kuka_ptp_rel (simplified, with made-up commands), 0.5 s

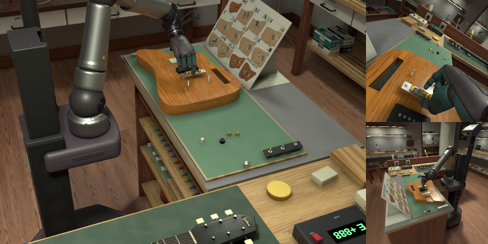R joints -45 25 -16 92 -35 84 135, 486 114 944, 16 -13 -98, -4 -99 13, 10, tips 15 28 124, 16 64 126, 6 44 69, -10 41 61, -22 40 56. Torso joints 557. Base. Camera -184 -1321 1831, 33 74 -58, 92 -39 2

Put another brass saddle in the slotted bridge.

PTP_REL {A1 8.21, A2 -17.87, A3 -2.76, A4 16.49, A5 -10.49, A6 -21.38, A7 -25.68}
GRIP(10.0)
SET_middle({middle_x 0.1, middle_y -0.1, middle_z 2.5})
SET_ring({ring_x 0.1, ring_y -0.9, ring_z 4.2})
SET_little({little_x 0.9, little_y -1.0, little_z 2.2})
